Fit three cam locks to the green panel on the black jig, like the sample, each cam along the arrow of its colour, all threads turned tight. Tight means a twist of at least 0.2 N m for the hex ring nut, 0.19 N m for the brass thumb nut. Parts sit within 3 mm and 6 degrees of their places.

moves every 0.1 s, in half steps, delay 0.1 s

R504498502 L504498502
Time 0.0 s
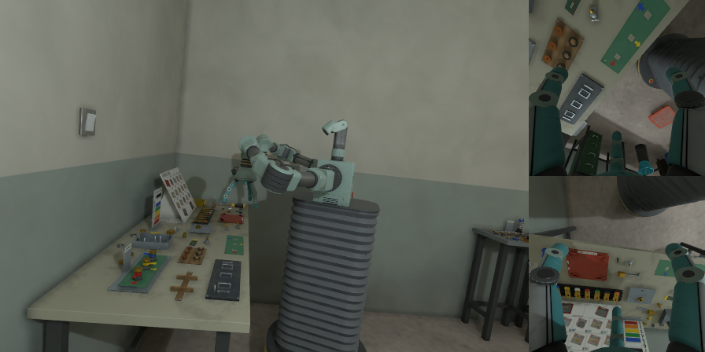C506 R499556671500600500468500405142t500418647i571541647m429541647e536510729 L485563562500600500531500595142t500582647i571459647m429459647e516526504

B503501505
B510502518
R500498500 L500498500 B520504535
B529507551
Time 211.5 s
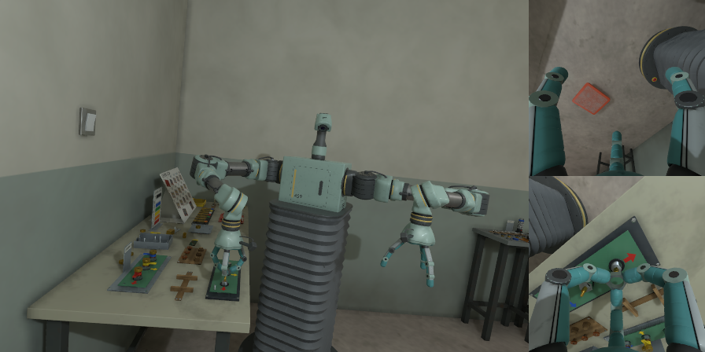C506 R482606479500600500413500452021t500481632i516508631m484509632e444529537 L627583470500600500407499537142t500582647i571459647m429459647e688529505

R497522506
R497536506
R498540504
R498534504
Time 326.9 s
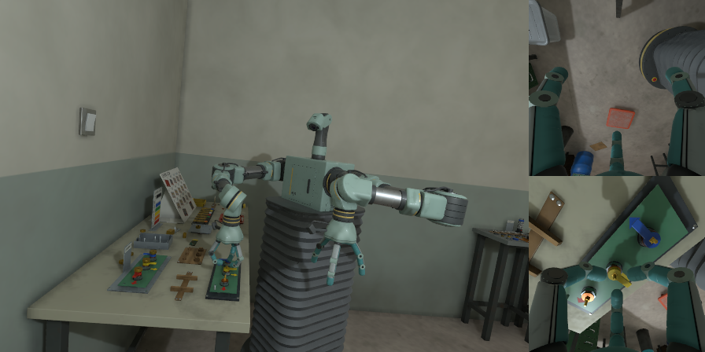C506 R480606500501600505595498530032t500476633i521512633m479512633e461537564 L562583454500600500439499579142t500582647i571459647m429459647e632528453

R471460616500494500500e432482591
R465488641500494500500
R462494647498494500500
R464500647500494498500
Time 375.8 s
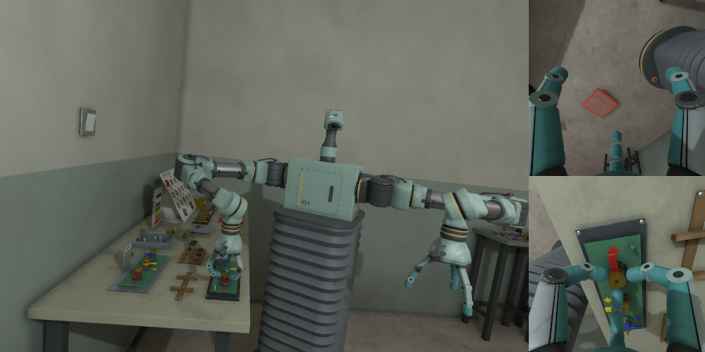C506 R481610480500600500408500539030t500477633i520512633m480512632e432527524 L630583436500600500407500537142t500582647i571459647m429459647e691529470

R500498504500360498500
R500498502500360498500
R500498502500360500500
R500498502500358500500
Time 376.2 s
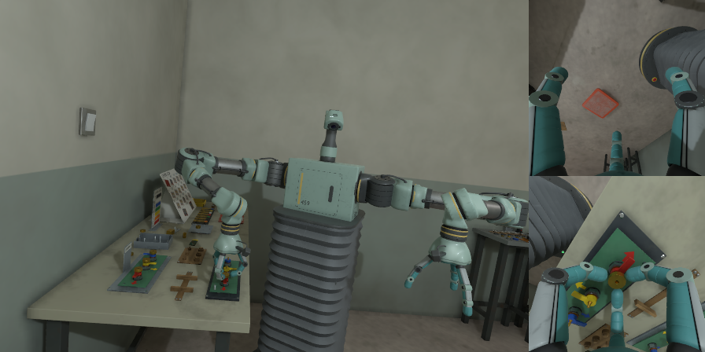C506 R481610480500600500406500466030t500477633i520512633m480512632e433522523 L630583436500600500407500537142t500582647i571459647m429459647e691529470

R500498502500358500500
R500498502500358500500
R500498502500360500500
R498498504500368500500e516466484
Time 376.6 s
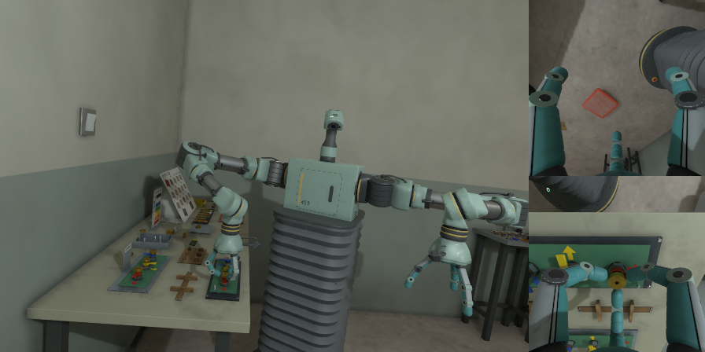C506 R481610480500600500466500406030t500477633i520512633m480512632e435517521 L630583436500600500407499537142t500582647i571459647m429459647e691529470

R498498502500408498500
R500498504500454498500
R500498502500488500500
hold
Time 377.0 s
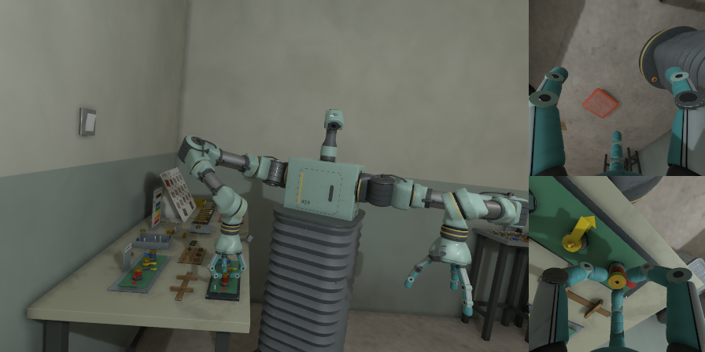C506 R481610480500600500526500404030t500477633i520512633m480512632e437512519 L630583436500600500407499537142t500582647i571459647m429459647e691528470

hold
Rt500505500i496498500m503498500
R500496502m504497500
Rt500505500i496497500
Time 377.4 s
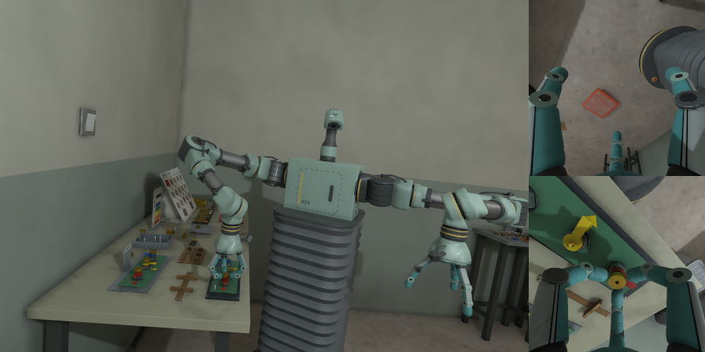C506 R481610480500600500527500404028t500478633i519511633m481512632e437512519 L630583436500600500407499537142t500582647i571459647m429459647e691528470

Rt500499500i496497500m504497500
Rt500501498i497498498m502499498
R500498502500508500500t500505496i492496494m508496495
R500498504500548500500t500510494i487493490m512493491
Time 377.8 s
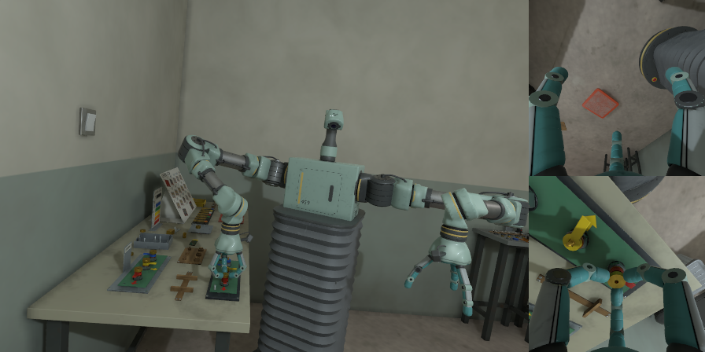C506 R481610480500600500527500404022t500480632i516509633m484509632e437512519 L630583436500600500407499537142t500582647i571459647m429459647e691528470

R500498504500594500500t500508496i490495493m510494494
R500498504498628500500m508494494
R500498504498638500500m509494494
R500498504500640500500t500508496i489494493m510493493
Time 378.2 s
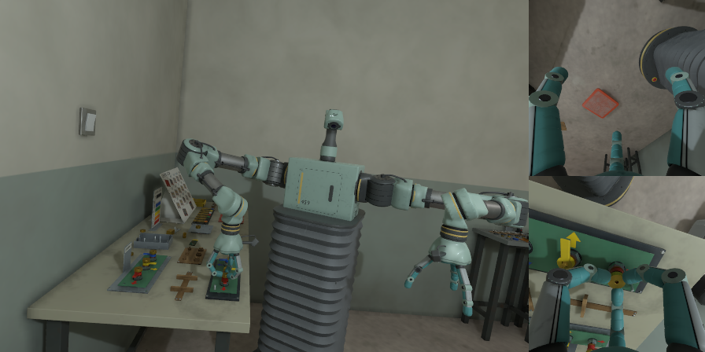C506 R481610480500600500472500404019t500482632i515509632m485510632e436515520 L630583436500600500407499537142t500582647i571459647m429459647e691528470

R500498504500642500500t500509495i488493491m512492491
R500498502500642500500t500509494i487492490m513491490
R500498502498642500500
R500498502498640500500
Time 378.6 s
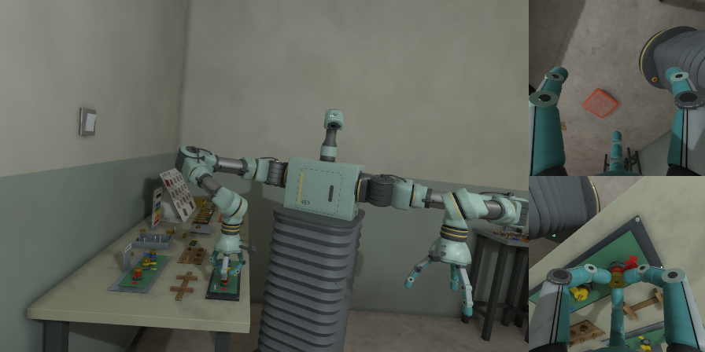C506 R481610480500600501409500459019t500482632i515509632m485510632e434521522 L630583436500600500407499537142t500582647i571459647m429459647e691528470

R500498504500640500500
R500498502500640500500
R500498502500642500500e497530506
R500498502500642502500
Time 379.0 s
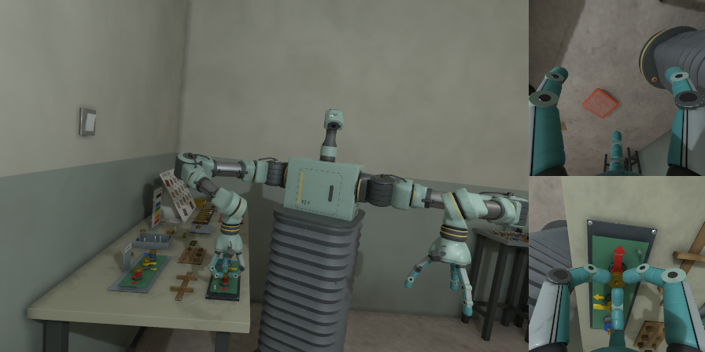C506 R481610480500600500410500543019t500482632i515508632m485510632e432528525 L630583436500600500407500537142t500582647i571459647m429459647e691528470

R500498502500642502500
R500498502500640500500
R500498502500640500500i486493490m512490490
R500498502500640500500
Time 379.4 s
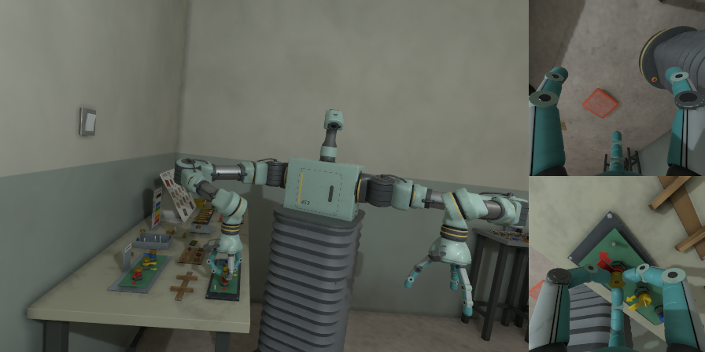C506 R481610480500600500474500597019t500482632i515509632m485510632e432533527 L630583436500600500407499537142t500582647i571459647m429459647e691528470

R500498502500642502500
R500498502500642502500
R500498502500642502500
R500498502500640500500
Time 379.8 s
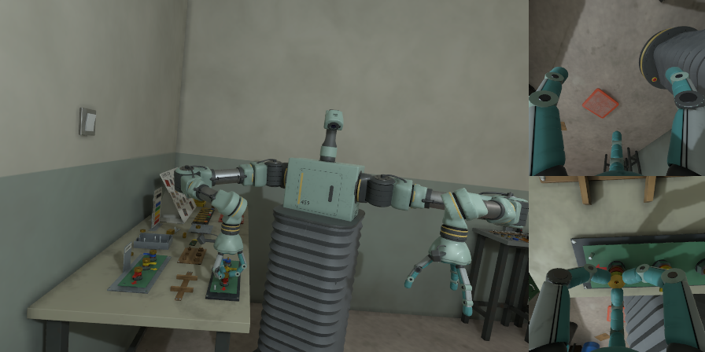C506 R481610480500600500557500582019t500482632i515509632m485509632e431540528 L630583436500600500407499537142t500582647i571459647m429459647e691528470

R500500502500640500500
R500500502500640500500
R500498502500642500500
R500500502500642500500
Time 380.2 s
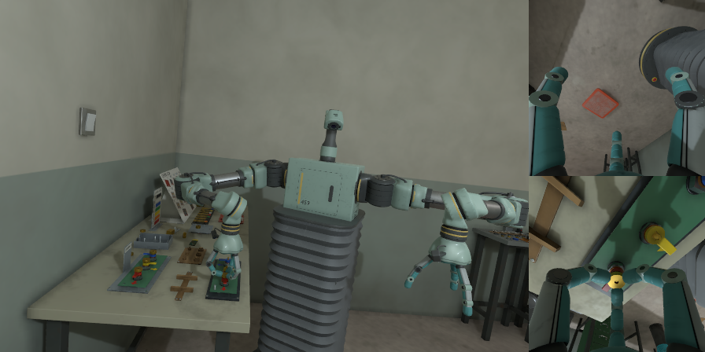C506 R481610480500600500599500510019t500482632i515509632m485509632e432548530 L630583436500600500407499537142t500582647i571459647m429459647e691528470

R500500502500642500500
R500500502500640502500
R498500502500632502500
R498500504500592500500
